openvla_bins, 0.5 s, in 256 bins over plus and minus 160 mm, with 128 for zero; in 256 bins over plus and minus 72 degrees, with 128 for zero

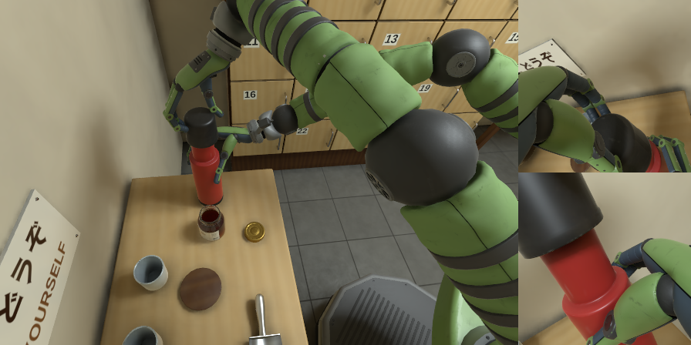R -141 -9 725, -54 84 -2, -83 -53 18, 71, tips 15 -2 148, 23 83 144, 6 85 144. L -126 -122 607, -4 62 78, 84 -40 36, 73, tips 15 2 145, 23 -87 144, 6 -87 144. Camera 720, 5 -62 -78

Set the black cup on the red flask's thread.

128 128 127 128 128 128 121 128 128 128 128 128 128 128 128 128 128 128 128 128 128 128 125 128 128 128 128 128 128 128 128 128
